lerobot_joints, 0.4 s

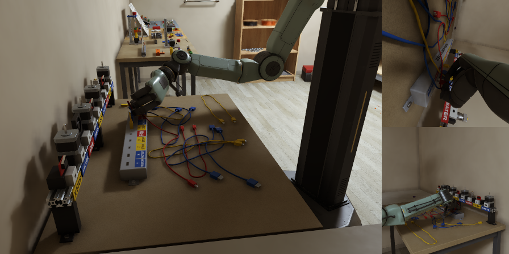R joints 14 19 83 55 -54 -129, 790 -31 59, 88 -14 -46, 18 98 6, 0, tips 21 43 128, 25 68 131, 8 55 75, -13 52 67. Torso joints 599. Base. Camera 979 885 434, -37 -82 -43, -91 41 -1
{"j1.pos": 13.9, "j2.pos": 19.0, "j3.pos": 82.6, "j4.pos": 55.2, "j5.pos": -53.6, "j6.pos": -128.6, "grip.pos": 0, "thumb_x.pos": 20.8, "thumb_y.pos": 43.3, "thumb_z.pos": 128.2, "index_x.pos": 24.7, "index_y.pos": 68.1, "index_z.pos": 131.1, "middle_x.pos": 8.4, "middle_y.pos": 54.6, "middle_z.pos": 75.2, "ring_x.pos": -13.4, "ring_y.pos": 51.7, "ring_z.pos": 67.2, "t1.pos": 599.5, "forward.pos": 0.0, "left.pos": 0.0, "turn_left.pos": 0.0}

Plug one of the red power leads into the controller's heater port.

{"j1.pos": 13.9, "j2.pos": 19.0, "j3.pos": 81.9, "j4.pos": 55.6, "j5.pos": -53.2, "j6.pos": -129.3, "grip.pos": 0, "thumb_x.pos": 24.3, "thumb_y.pos": 58.4, "thumb_z.pos": 120.6, "index_x.pos": 27.3, "index_y.pos": 52.6, "index_z.pos": 121.8, "middle_x.pos": 8.5, "middle_y.pos": 54.1, "middle_z.pos": 75.6, "ring_x.pos": -13.4, "ring_y.pos": 51.9, "ring_z.pos": 67.1, "t1.pos": 599.2, "forward.pos": 0.0, "left.pos": 0.0, "turn_left.pos": 0.0}
